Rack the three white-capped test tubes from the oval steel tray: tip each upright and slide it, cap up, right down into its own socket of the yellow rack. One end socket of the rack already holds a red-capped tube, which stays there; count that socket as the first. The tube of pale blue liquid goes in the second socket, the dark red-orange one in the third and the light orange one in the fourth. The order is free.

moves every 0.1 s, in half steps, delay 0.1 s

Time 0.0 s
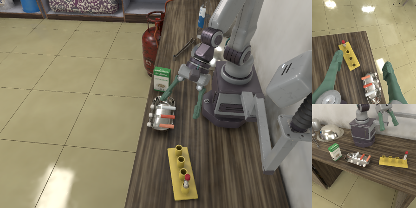C547 R514630360461582457418491557100

hold
R500504504504496499500
R497510510509492496500
R493518520515484494500
R488526530522474491500
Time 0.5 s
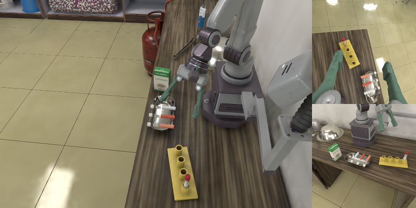C547 R513631362465584460416490553100

R486534540525464488500
R484540547524458484500
R484544552519454482500
R482546552512450480500
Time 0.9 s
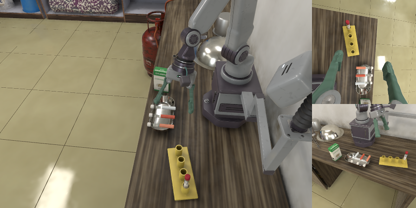C547 R510639370484593467404493526100

R482548552505448481500
R484548553501446480500
R485548555496444480500
R483550556493444481460
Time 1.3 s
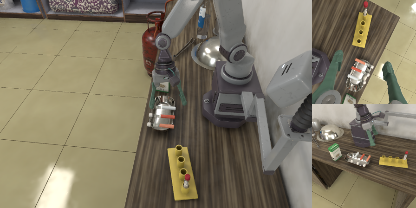C547 R507649382511594469401508488100

R484550558487444484460
R486550557485444484460
R486550557483446483460
R486550557481446484477
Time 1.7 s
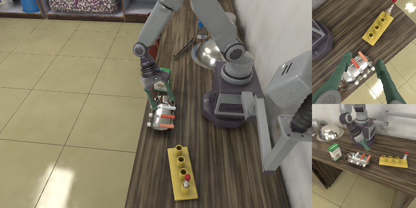C547 R503659394537588469416517448051

R487550559481446484500
R487550559480446486500
R487550559478446487500
R487550559477446485500
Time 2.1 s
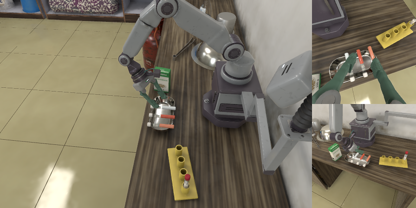C547 R500670407558577475446514417038

R488546552480450486500
R490542547482456488500
R493534537486464491500
R496524523489476494500
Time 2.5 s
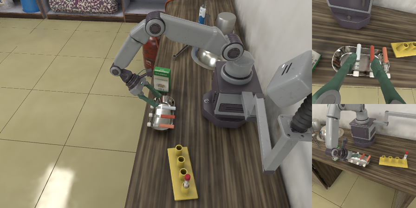C547 R498680418573567487479504402038

R498512511494486496500
hold
hold
R502504499
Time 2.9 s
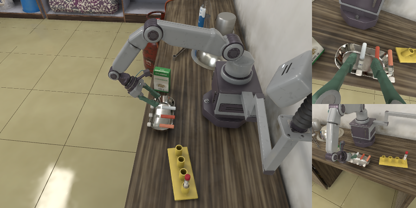C547 R498682420576565491488500401038

R511524500
R520546501
R520552501
R514544499
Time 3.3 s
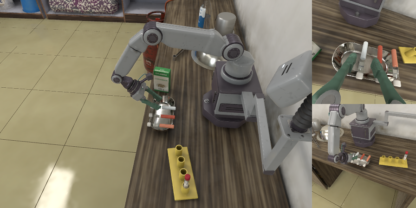C547 R500689420576565491488500401038

R510532498
R508520499
R504510499
hold
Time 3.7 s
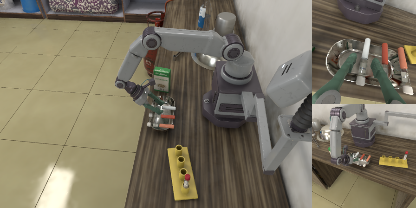C547 R503695420576565491488500401038

R500500500
R498500501500502500472
hold
R500500500500500500500
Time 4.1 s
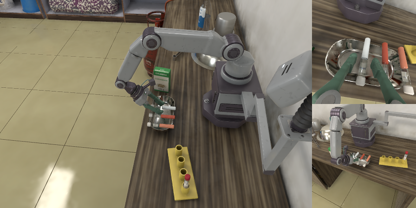C547 R502695420576565490487500401031

hold
hold
hold
R500500500500500500495
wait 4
R502490495500496504500
R503480486498490511500
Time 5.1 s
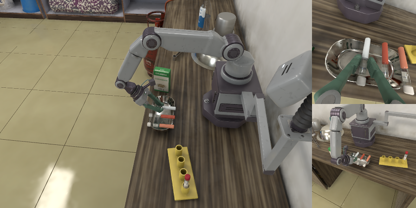C547 R502695420575565491488500401015

R508468467497482520500
R514458447496474529500
R517454427495468536500
R517456416492466540500
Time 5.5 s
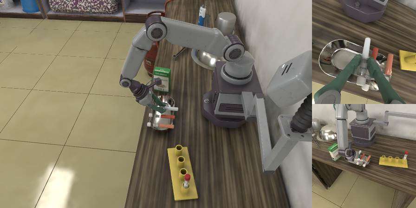C547 R505687411563578500504497400015

R516464414491464542500
R516470414490464545500
R514476415488466546500
R514478415485468544500
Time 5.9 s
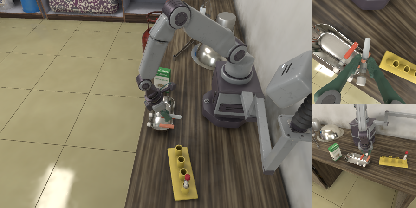C547 R508680393533594508532497405015

R513478413483468543500
R513478413481468544500
R513478413476468542500
R513478411472468539500
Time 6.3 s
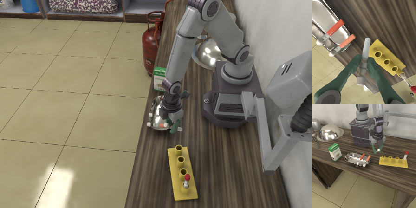C547 R511675374500600499554499416015

R513480413470468538500
R516484410466468535500
R521488410465468531500
R522492414465468526500
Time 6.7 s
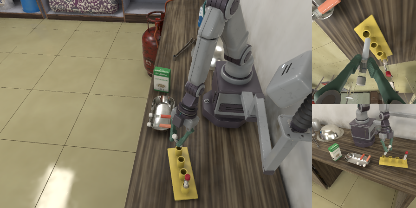C547 R515671356477594474573499432015

R521498423466470524500
R519504433471474520500
R514506447477480513500
R510506464487488510500
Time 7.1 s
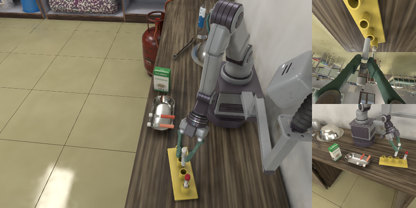C547 R519671340470580449586499448015

R506504483493494505500
hold
hold
hold
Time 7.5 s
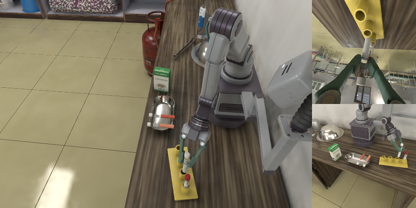C547 R520672337470577444588499452015

R496512506
R495522510
R497526508
R499528503
R500534500
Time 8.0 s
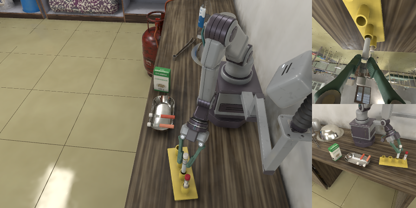C547 R520676338470577444588499452015

R500540500
R500540500
R500536500
R500528500
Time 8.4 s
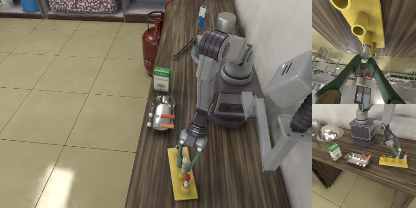C547 R520684338470577444588499452015

R500518500
R500510500
hold
hold
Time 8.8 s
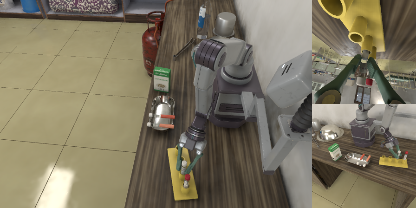C547 R519687338470577443588499452015

R501506502502502499523
R501504502
R501504502502500499500
hold
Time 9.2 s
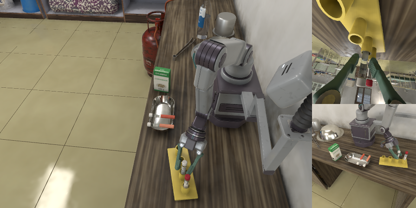C547 R520688338470577444587499451035

hold
hold
R504494505499500496500
R509486512498498490500
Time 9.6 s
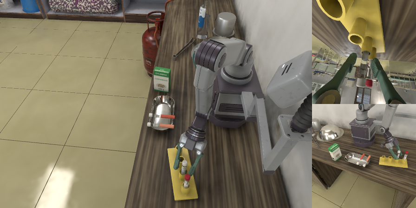C547 R520688339470577444588499452038

R513478527500498478500
R516474547500500468500
R510474563499506460500
R495478571498510458500
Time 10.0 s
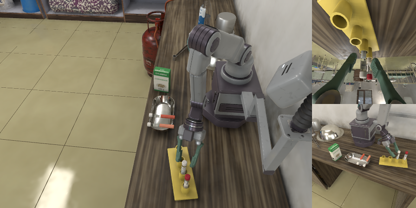C547 R523683346485581443586482452038

R482482576498514458500
R475484579499516460500
R471486580500518461500
R469488581501520463500
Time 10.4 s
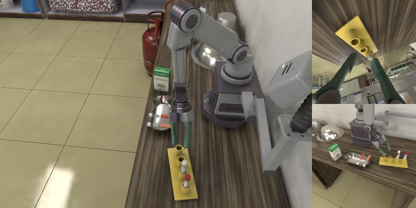C547 R518679362504582443570457443038

R470494583503522463500
R469500585504522462500
R468504588506522459500
R467508590507520458500
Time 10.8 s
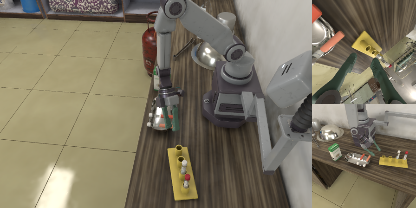C547 R511678380517580442546442433038

R466510593509520458500
R465516597511522453500
R467522592515520451500
R470530576516516453500
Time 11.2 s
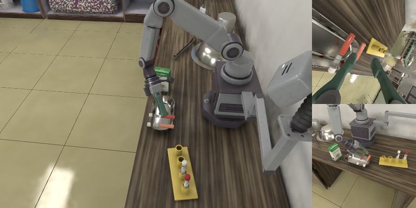C547 R503680400534575444514437424038

R473532558513514461500
R482526537511510472500
R490518519506506483500
hold
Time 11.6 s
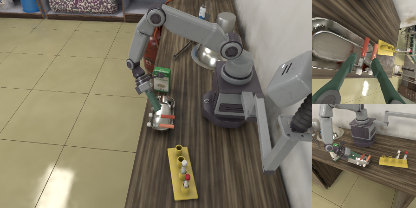C547 R498686412548569446491443418038

hold
hold
hold
R504512488
R506522478501498497500
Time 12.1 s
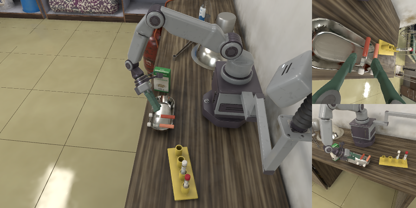C547 R498687412549569446490443418038

R509530473
R506530476
R505526481
R503518486
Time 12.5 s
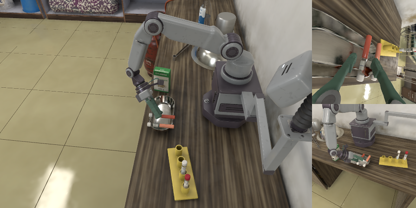C547 R500693406550568447490444418038

hold
R499502498
R500500500500500500472
hold
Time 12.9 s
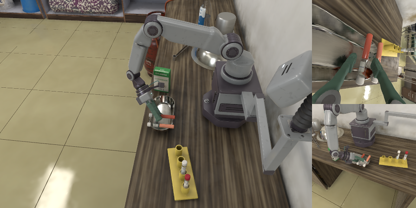C547 R500695405550568447490444418038

hold
hold
hold
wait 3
R501494497496498506500
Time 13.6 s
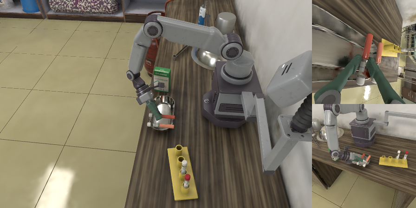C547 R500695405550568447490444418014

R503484490490494513500
R507474480485488521500
R513466467479482528500
R520460453474476534500
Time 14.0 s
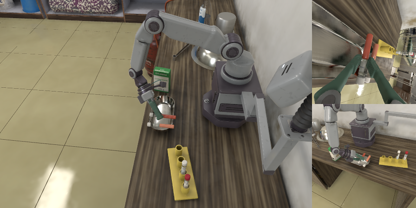C547 R501691402546569444502437423014

R523460444472474537500
R524464441470472540500
R523466439471472541500
R522470440473474541500
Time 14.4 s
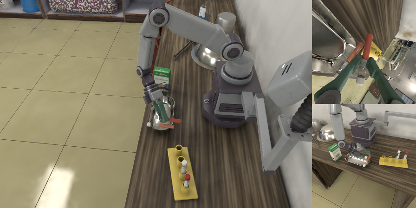C547 R506683390538569438535427441014

R521474438476474542500
R519476439476472542500
R520476441476472544500
R518478441474474544500
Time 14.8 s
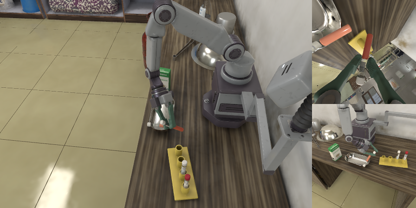C547 R511677377529567432566434463014

R520478443476474544500
R520480443477474546500
R520482443477474546500
R519488443479476545500
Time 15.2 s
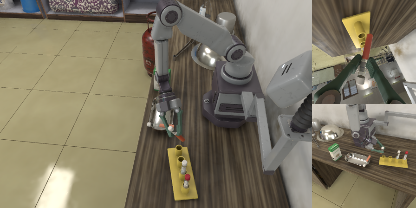C547 R515673365521563425589457488014

R517492446481476546500
R516498453483478545500
R513502461486480540500
R509504473490486530500
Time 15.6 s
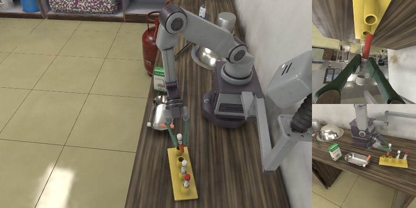C547 R519672354513559420599488508014

R504504483492492518500
R503502492495496510500
hold
hold
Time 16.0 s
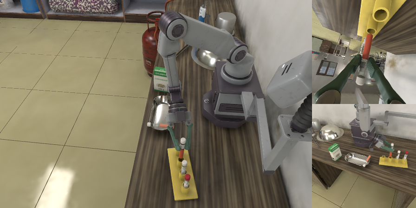C547 R520672350511556418599501513014

hold
R500506496502500499500
R502514493504500499500
R502520495
R501526497
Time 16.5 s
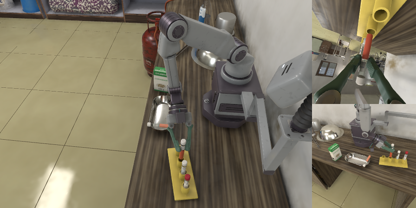C547 R520674350511557419599500514014

R500534500
R500540500
R500540500
R500536500
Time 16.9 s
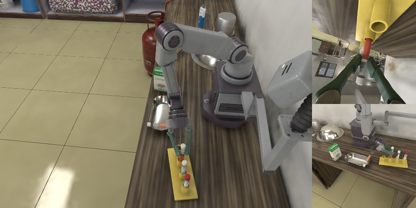C547 R520680349511557419599500514014

R500528500
R500520500
hold
R501504502
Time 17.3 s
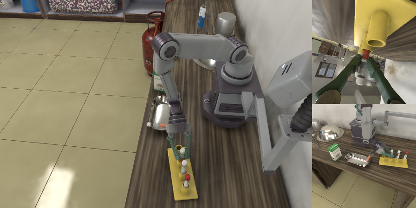C547 R520687349511557419599500513014

hold
hold
R500504500502500499524
hold
hold
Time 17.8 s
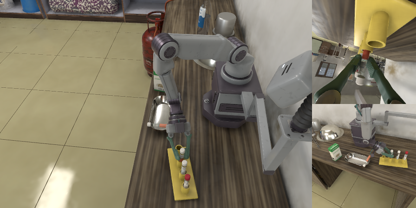C547 R520687349511557419599500513015

R501500502
hold
hold
R500494504501500497500
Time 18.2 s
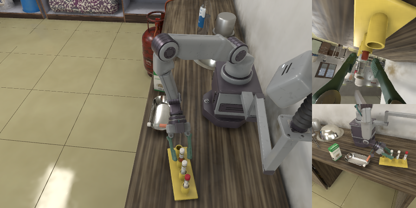C547 R520687350511558419599500513038

R498484516502502493500
R495476532505506481500
R491472549511510468500
R482472559514516458500
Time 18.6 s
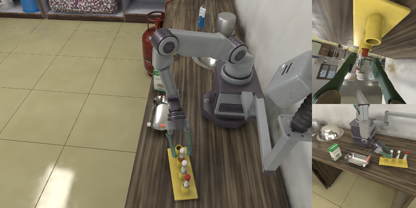C547 R520684353514558420599493511038

R477474561516522453500
R472478560517526450500
R471484558518528452500
R471490558520528451500
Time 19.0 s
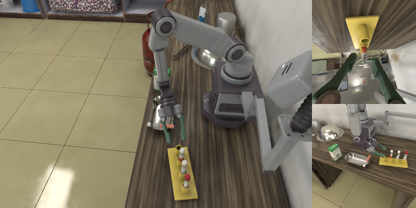C547 R515678366522561424592460494038

R472494556522528451500
R471498558522530451500
R471502558522530451500
R473508558524528452500
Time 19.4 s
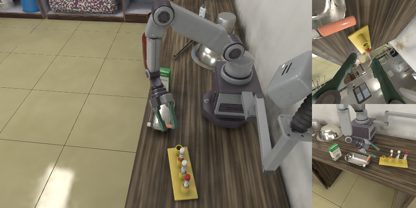C547 R509677378529563428568434469038

R471514558526528451500
R472518556526528451500
R474522553526528451500
R475526546527528453500
